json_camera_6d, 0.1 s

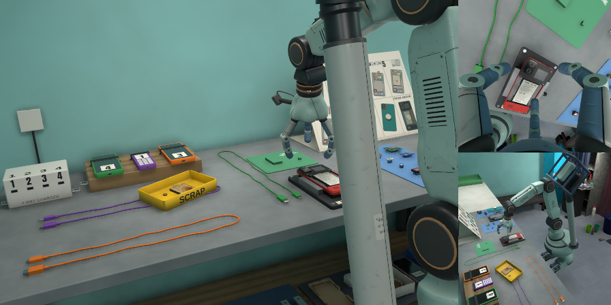R 199 -12 1087, 8 86 50, 92 -25 29, 87, tips 0 -52 147, 45 26 147, -45 26 146. Base. Camera 440, -6 -95 -32
{"arm": {"position": [0.199, -0.012, 1.087], "rotation": [-0.377, -0.441, 0.814, 0.923, -0.253, 0.290], "gripper": 0.087, "thumb": [0.000, -0.052, 0.147], "index": [0.045, 0.026, 0.147], "middle": [-0.045, 0.026, 0.146]}, "base": [0.000, 0.000, 0.000]}

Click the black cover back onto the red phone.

{"arm": {"position": [0.203, -0.041, 1.062], "rotation": [-0.371, -0.573, 0.731, 0.928, -0.246, 0.278], "gripper": 0.089, "thumb": [0.000, -0.053, 0.147], "index": [0.045, 0.027, 0.147], "middle": [-0.045, 0.026, 0.146]}, "base": [0.000, 0.000, 0.000]}
